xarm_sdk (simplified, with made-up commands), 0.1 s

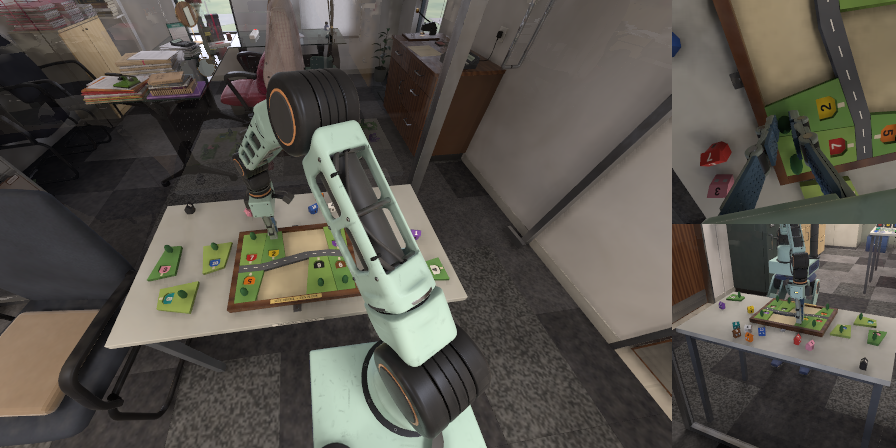R 511 280 778, -2 0 -100, -100 -1 2, 18. Base. Camera -4 126 1413, 63 -8 -77, -12 -99 0
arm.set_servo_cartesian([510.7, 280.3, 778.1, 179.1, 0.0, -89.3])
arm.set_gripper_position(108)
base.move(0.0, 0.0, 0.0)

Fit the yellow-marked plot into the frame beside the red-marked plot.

arm.set_servo_cartesian([511.7, 280.2, 778.0, 179.6, 0.0, -89.3])
arm.set_gripper_position(233)
base.move(0.0, -0.1, 0.0)
